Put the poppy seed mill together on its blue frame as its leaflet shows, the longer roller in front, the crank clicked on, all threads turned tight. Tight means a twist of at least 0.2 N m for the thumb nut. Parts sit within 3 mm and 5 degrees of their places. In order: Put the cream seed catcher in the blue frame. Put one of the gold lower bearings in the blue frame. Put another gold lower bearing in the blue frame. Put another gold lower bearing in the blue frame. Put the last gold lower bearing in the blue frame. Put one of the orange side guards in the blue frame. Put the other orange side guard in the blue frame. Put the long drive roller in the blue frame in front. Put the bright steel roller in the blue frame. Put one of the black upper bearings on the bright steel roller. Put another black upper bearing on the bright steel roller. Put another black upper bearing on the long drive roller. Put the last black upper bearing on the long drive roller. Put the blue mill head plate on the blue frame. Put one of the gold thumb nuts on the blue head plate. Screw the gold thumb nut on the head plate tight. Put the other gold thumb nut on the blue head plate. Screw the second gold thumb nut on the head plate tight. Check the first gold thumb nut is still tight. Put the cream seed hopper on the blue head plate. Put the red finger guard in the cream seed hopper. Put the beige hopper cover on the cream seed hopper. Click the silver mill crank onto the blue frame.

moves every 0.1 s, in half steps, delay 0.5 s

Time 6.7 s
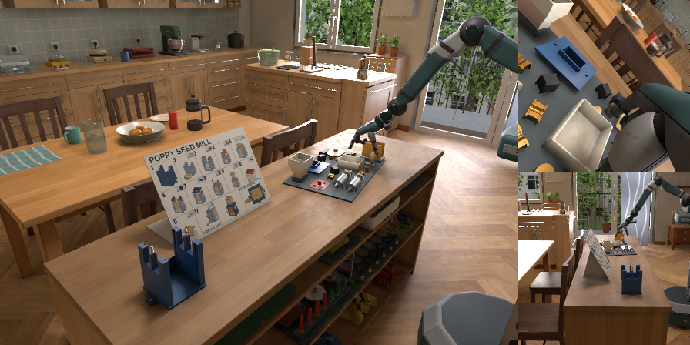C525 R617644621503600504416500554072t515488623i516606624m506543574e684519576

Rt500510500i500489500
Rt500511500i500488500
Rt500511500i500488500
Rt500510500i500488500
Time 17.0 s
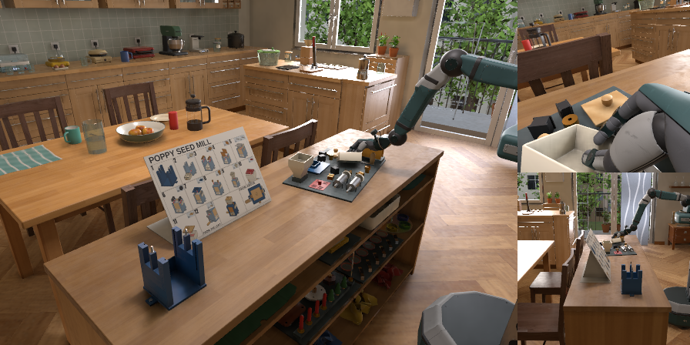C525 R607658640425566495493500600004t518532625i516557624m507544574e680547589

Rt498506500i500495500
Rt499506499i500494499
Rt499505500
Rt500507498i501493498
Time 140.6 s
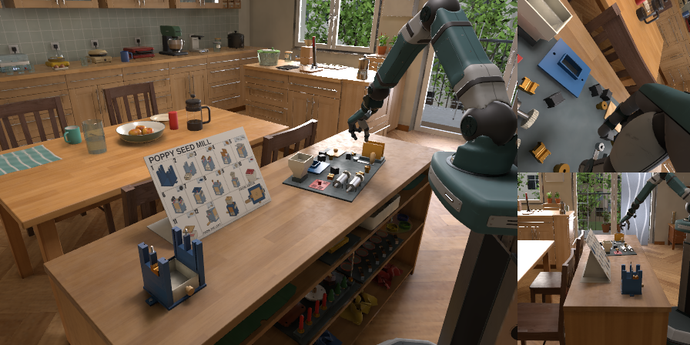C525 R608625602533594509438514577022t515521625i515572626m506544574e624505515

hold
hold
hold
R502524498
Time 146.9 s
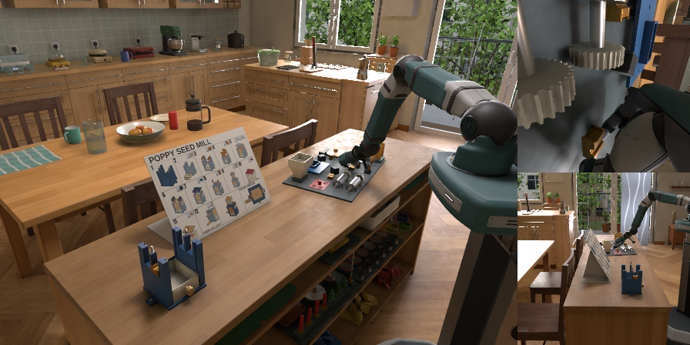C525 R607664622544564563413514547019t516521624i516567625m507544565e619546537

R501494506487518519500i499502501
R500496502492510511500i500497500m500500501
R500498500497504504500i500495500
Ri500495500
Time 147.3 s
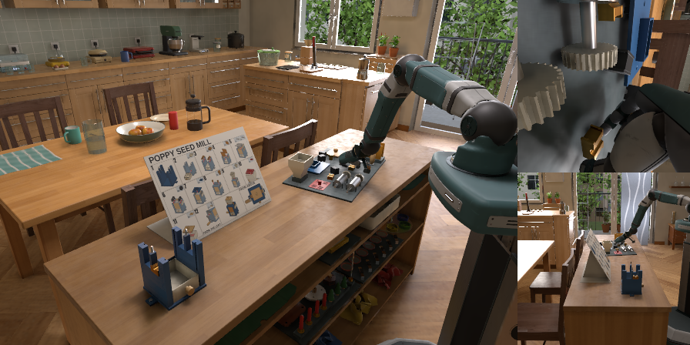C525 R607664622543568559414511550022t515522624i515574625m506544573e619546537

Ri500497500
hold
R500498502495506505500
R502498502491510509500
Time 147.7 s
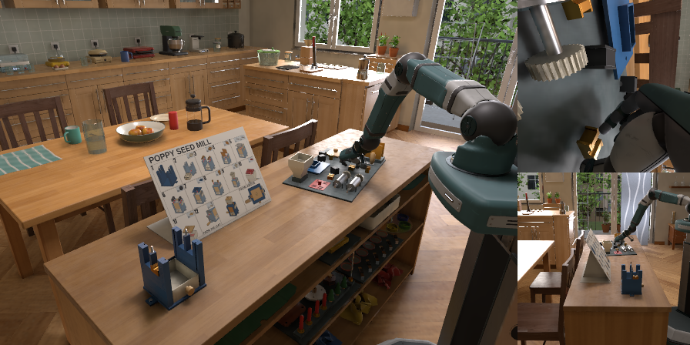C525 R607664623541577550419505559022t515523624i515575625m506543574e620544537

R502498502493506505500
R502500500
hold
hold
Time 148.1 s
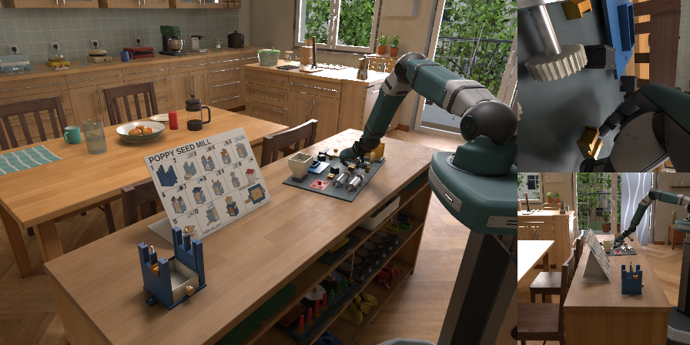C525 R607664623541577549420505559020t515523624i515572626m506543574e620544537

Rt500505500i500494500
hold
Rt500505500i500494500
Rt500504500i500494500
Rt500502500i500494500
Rt500499500i500496500
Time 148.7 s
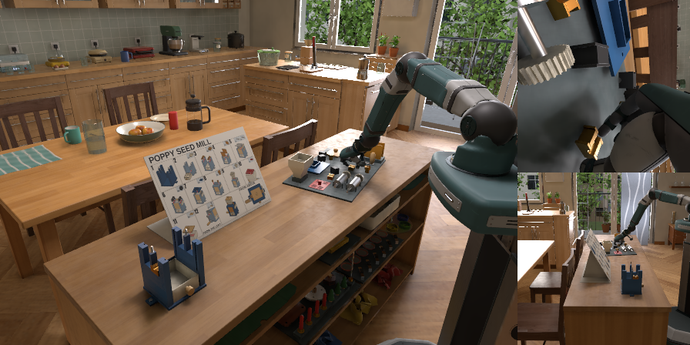C525 R607663623540580544422505562020t515523624i515572626m506543574e621544537

Rt501504499i501495499m500500499
Rt501509498i501492497m500500497
R500496498t501512497i502490496
R500476498m500500497
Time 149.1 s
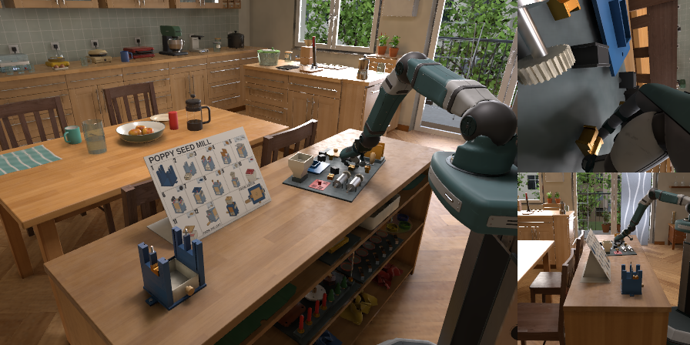C525 R607663623540580544422505562011t515528625i515565626m506543574e621544537

R500448500t501512497i502490497m500500497
R500418500m500500497
R500398500t500511497m500500497
R500382500
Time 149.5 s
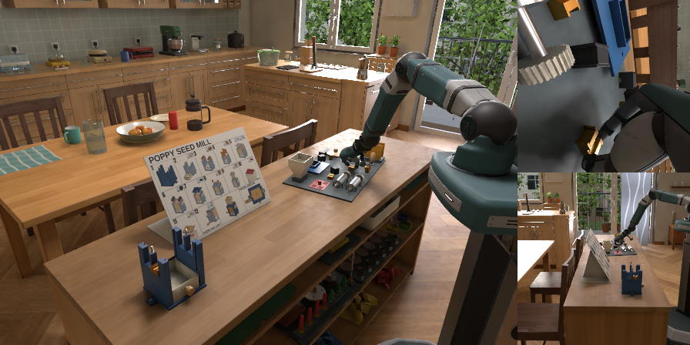C525 R607663623540580544422505562010t515528624i515562626m506544573e621544537

R500374500i501489497m500500497
R502372500
R500370500m500500497
R494372501
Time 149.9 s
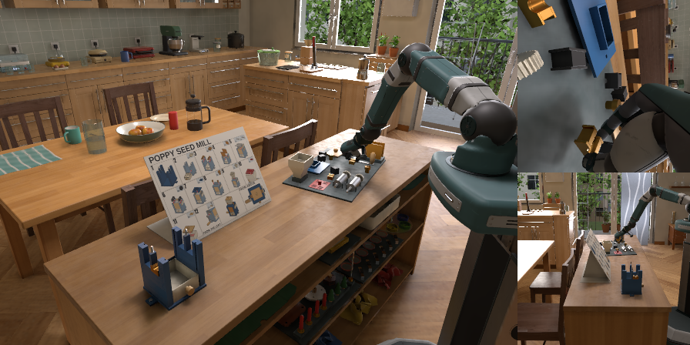C525 R607653623540580544422505562009t516529624i516562625m506544569e621535534

R484374498498498500500
R462382495498494500500m500501498
R439396492500490500500
R413422489500486500500
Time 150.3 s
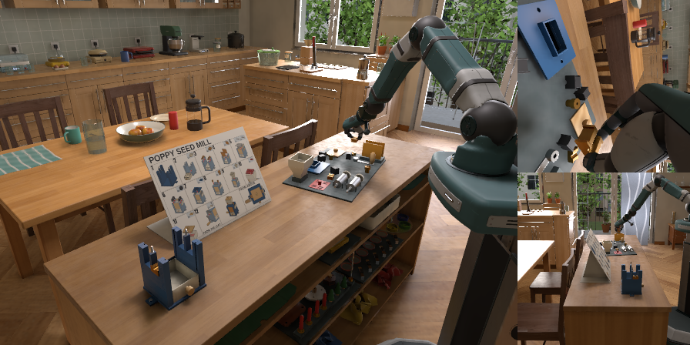C525 R607626623540580544422505562009t515530624i516563626m506544566e623516525

R393446486500482500500
R379472482500480500500
R373488481500480500500
R371496481500480500500
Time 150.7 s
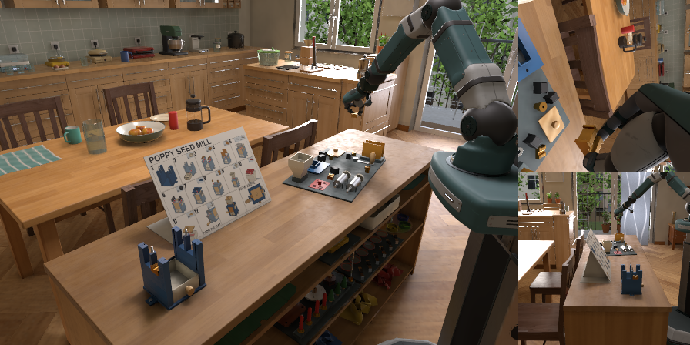C525 R603599622539581545420505560009t515530624i515563626m507544564e624503513

R371500481500480500500
R372500479500482502500
R372500479500482502500
R380500480500482500500
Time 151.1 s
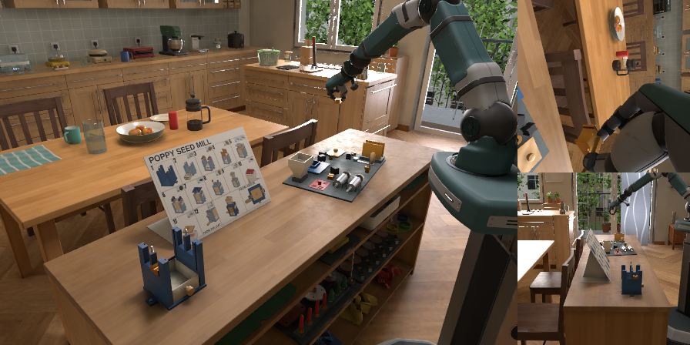C525 R580586619533580550413505549009t515530624i515563626m507545563e618500508

R393500482500486500500
R417500485500490502500
R443500489502492502500
R469498494
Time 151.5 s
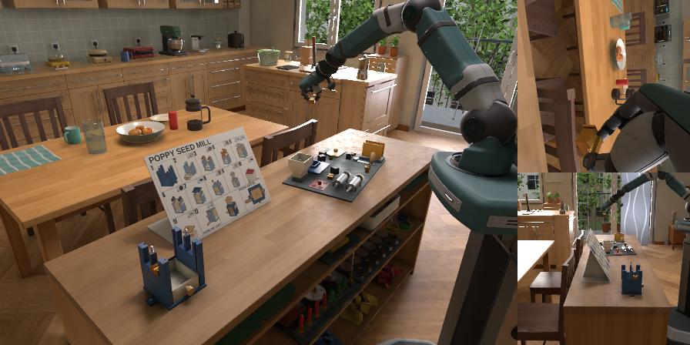C525 R553586616525581553407505536009t515530624i515563626m507545563e607505509

R488498496
hold
hold
hold
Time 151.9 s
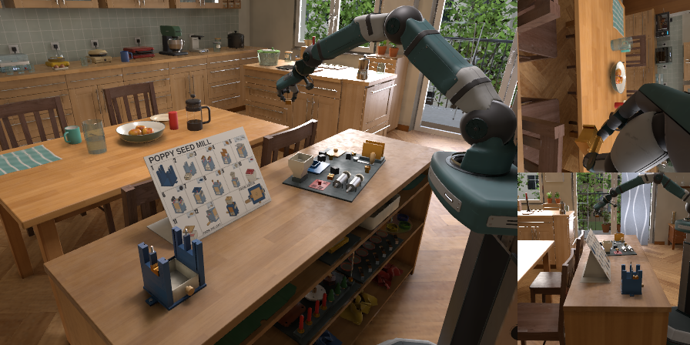C525 R530586613519581555403506526009t515530624i515563626m507545563e598513511

hold
B496500499
B487500499
R502498498 B479500500
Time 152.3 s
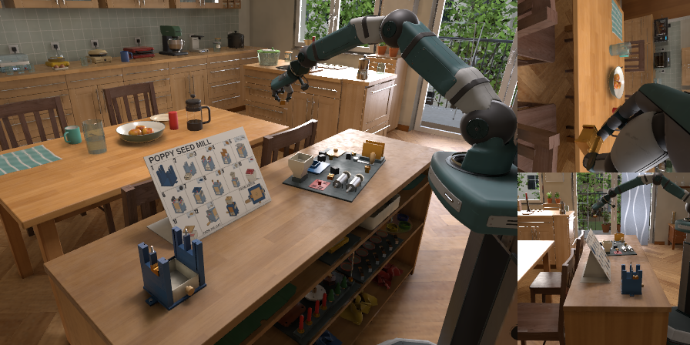C525 R526586612518581556403505524009t515530624i515563626m507545563e596514511

B480500500
hold
hold
hold
hold
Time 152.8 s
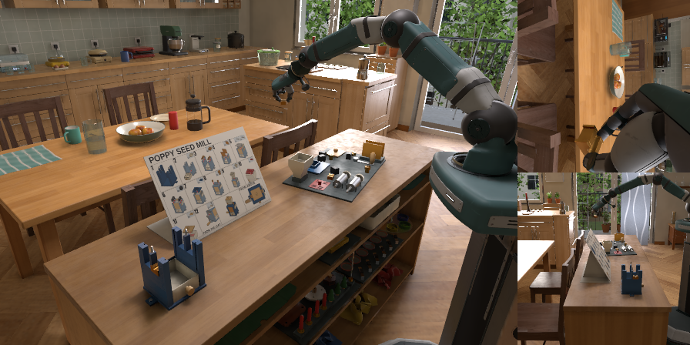C525 R528586612518581556403505524009t515530624i515563626m507545563e599514511

R506496501500500500500
hold
hold
hold
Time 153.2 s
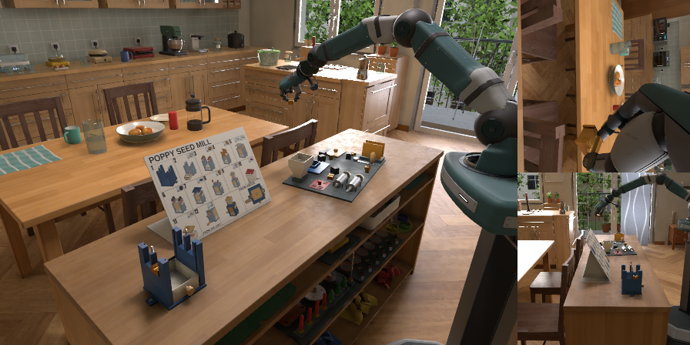C525 R533586611518581556403504524009t515530624i515563626m507545563e604514510

hold
R489504474500496500500
R477510447502492502500
R466512419502490502500
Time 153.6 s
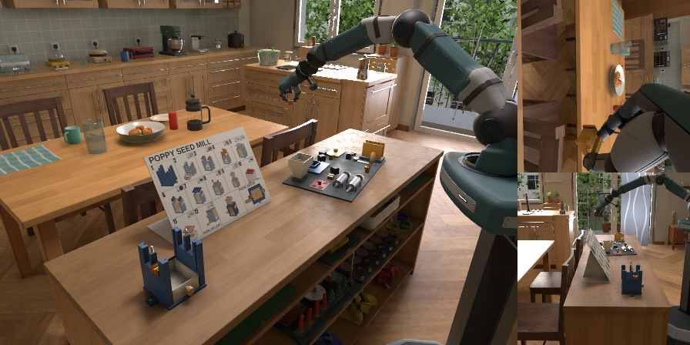C525 R534586611518581556403505524009t515530624i515563626m507545563e603514510

R461514400501486504500
R454518387501484504500
R449522382501482504500
R447522380501482504500
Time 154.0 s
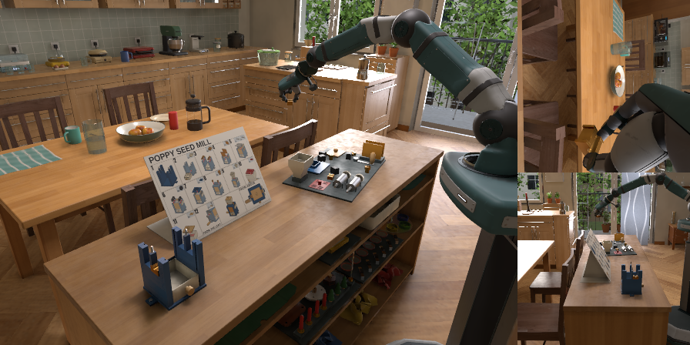C525 R533587609517581557403505523009t515530624i515563626m507545563e603513509

R449520380501482504500
R449520380501480504500
R447522378499480504500
R447520378499480504500
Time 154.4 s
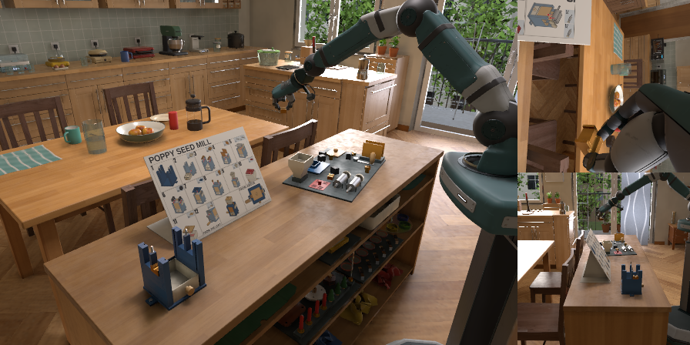C525 R524590589509580560401502513009t515530624i515563626m507545563e602505500

R449520380499480504500
R449522378499480504500
R447522378499478506500
R447522378499478506500
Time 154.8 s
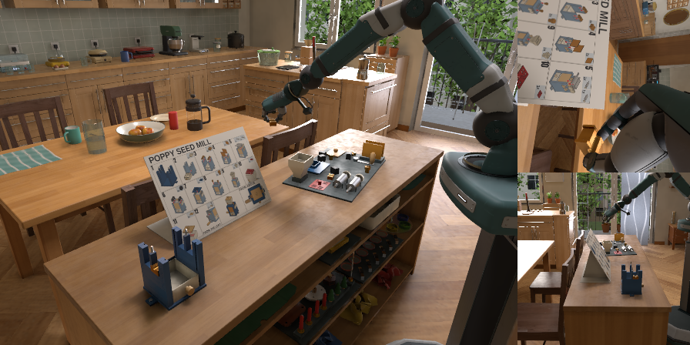C525 R512595563498579562400498499009t515530624i515563626m507545563e600501490

R449520378499478504500
R449520378499478504500
R447520378499478506500
R447520378499478506500
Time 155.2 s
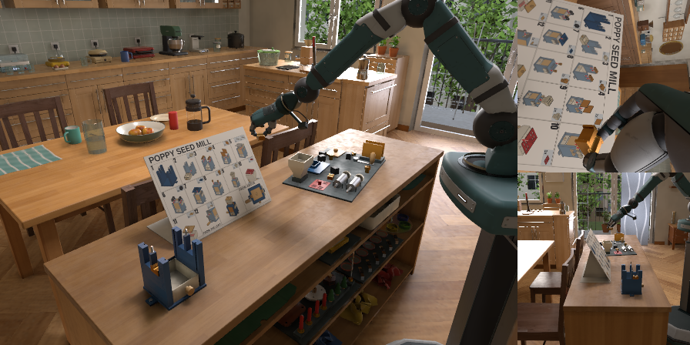C525 R501599538486578560402495483009t515530624i515563626m507545563e596500482

R449522378499480506500
R449520378497480506500t502510498
R449520378497480506500
R449522378499480506500
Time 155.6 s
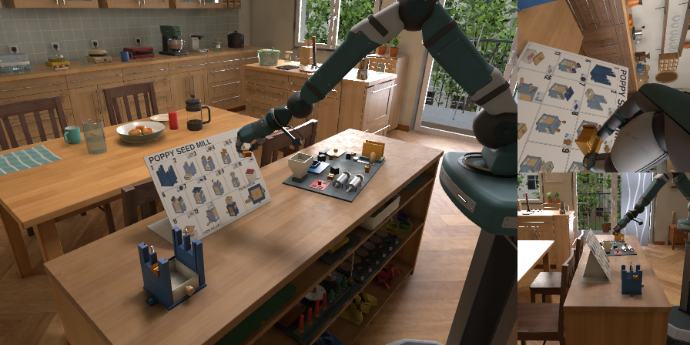C525 R490604512474577557406492468009t515530624i515563626m507545563e590502474

R449520378499480506500
R451520379497482504500
R453522381497482504500
R457528394497484506500
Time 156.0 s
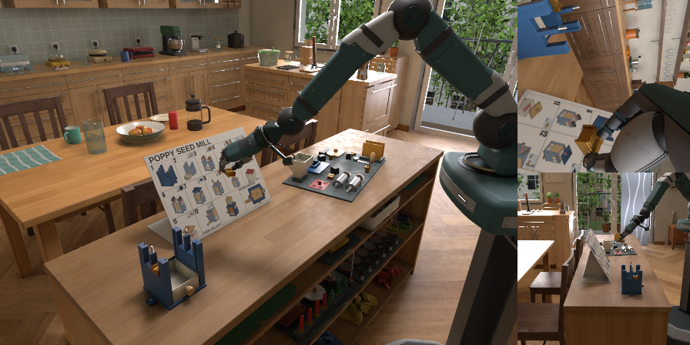C525 R478608486462576552412488453009t515530624i515563626m507545563e583506465

R465532415497488506500t500510497i502488496
R478538449
R493540479500496502500
R501526494
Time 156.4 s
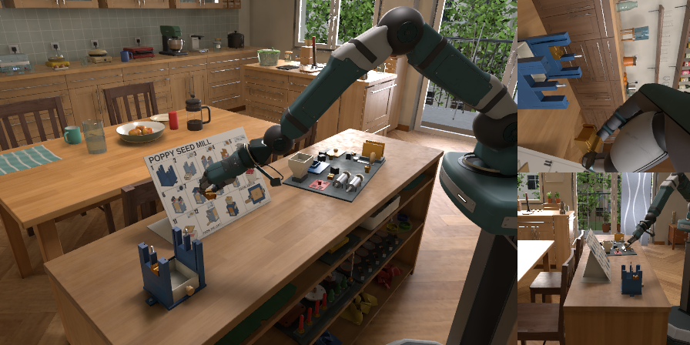C525 R466613460452576545420485441009t516529624i515563626m507545563e576514455

R500508498500500500500
hold
hold
R498510502502498498500
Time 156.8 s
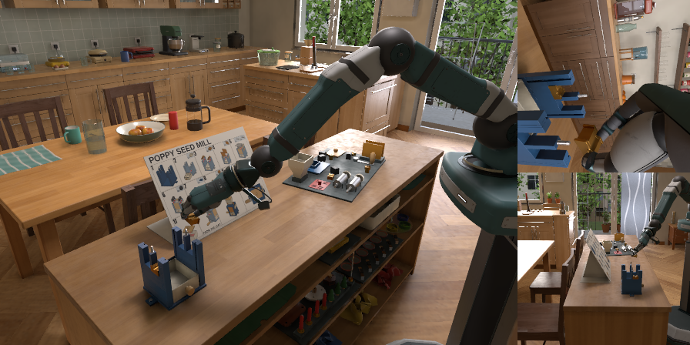C525 R458620442447575540426482435010t516529624i516562625m507545563e570523449

R496520501504498497500
R496520501504498497500
R498516502
hold
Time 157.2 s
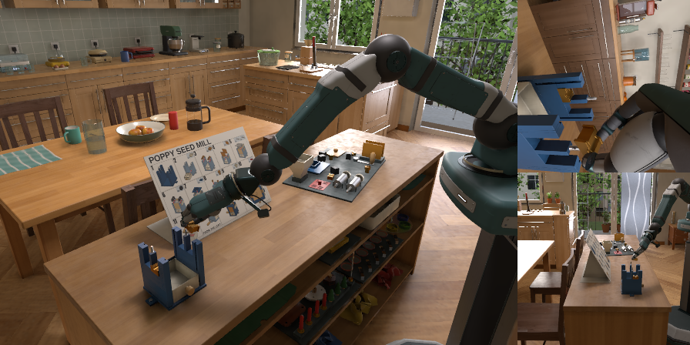C525 R458624441446574539427482434010t516529624i516562625m507545563e569526448

hold
hold
hold
hold
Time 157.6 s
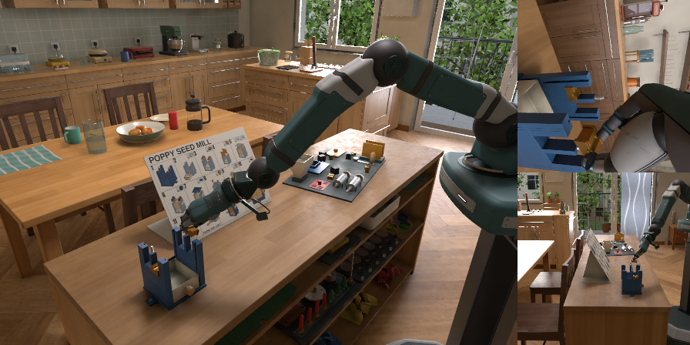C525 R457627442447574541427485433010t516529624i516562625m507545563e568528448

R500500498t499511497i501489497
R500502498
R500504500
hold
R500502500
R498502498500500502500
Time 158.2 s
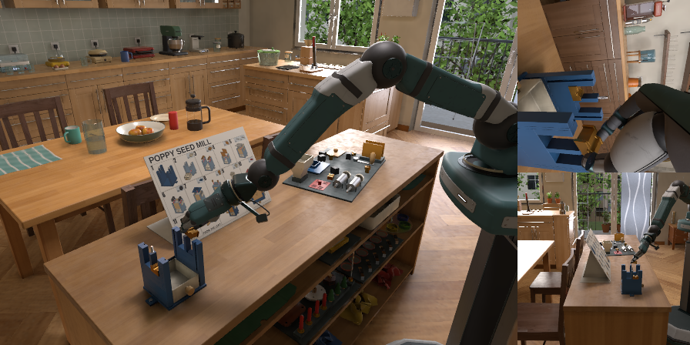C525 R458628442447574541427485433010t516529624i516562625m507545563e567529448

R499502496
R501502496
R503502496500500498500
R503504496501500490500
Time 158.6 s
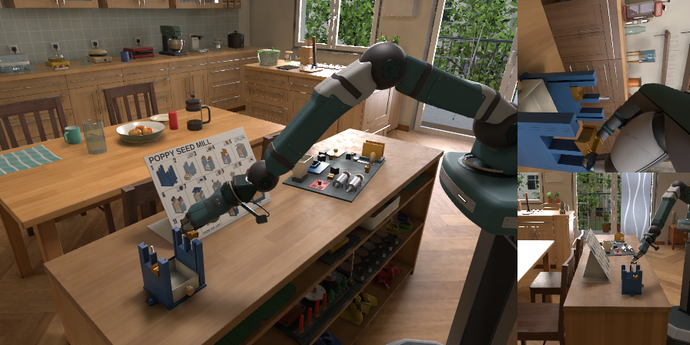C525 R457629442447574541427485433010t515529624i515562626m507545563e567530448

R496504497503500480500
R494506501501500474500
R492506501502500472500
R492504501501500476500
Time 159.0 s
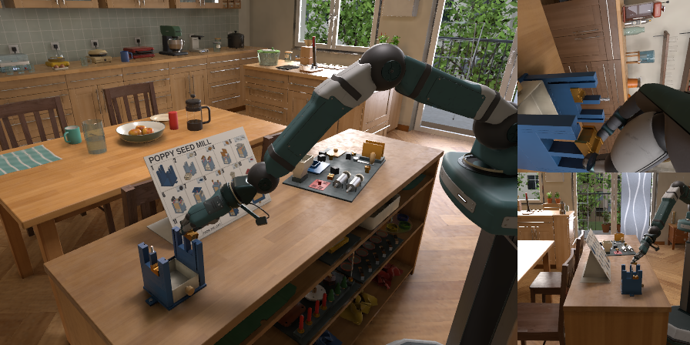C525 R457630441447574540428485433009t515529624i515562626m507545563e567530448

R494502501502500482500
hold
hold
hold
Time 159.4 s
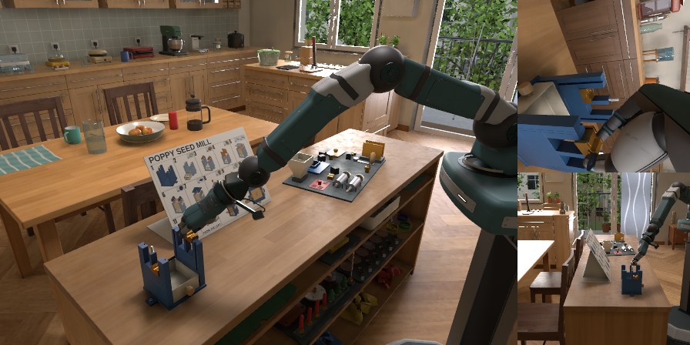C525 R457631441459581542426497433009t514529624i515562626m507545563e566531447

R500516500
R500532500
R500540500
R500536500
